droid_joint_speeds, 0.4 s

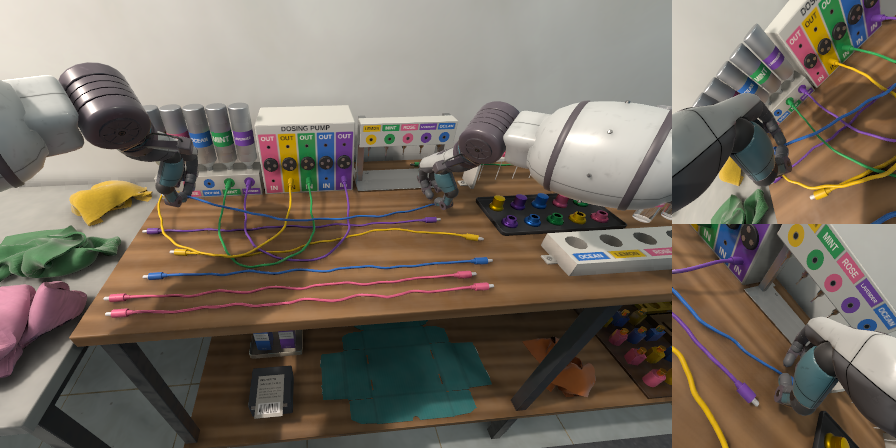R joints 123 54 -93 93 62 -56 31, 886 -308 813, 3 -15 -99, 97 25 0, 5, tips 24 40 133, 27 76 135, 9 54 93. L joints 134 55 -97 106 61 -69 48, 821 267 894, 2 16 -99, -99 11 0, 0, tips 24 -48 134, 27 -68 135, 9 -54 88. Torso joints 287. Base. Head -5 38. Camera 262 -7 1249, 78 -6 -62, -8 -100 0

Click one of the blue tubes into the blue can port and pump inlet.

[-0.05, -0.01, 0.00, -0.01, -0.05, 0.04, 0.02, 0.96, 0.000, 0.000, 0.000, 0.000, 0.000, 0.000, 0.000, 0.000, 0.000, 0.00, 0.00, 0.00, 0.00, 0.00, 0.00, 0.00, 1.00, 0.000, 0.000, 0.000, 0.000, 0.000, 0.000, 0.000, 0.000, 0.000, 0.000, 0.000, 0.000, 0.000, 0.00, 0.00]
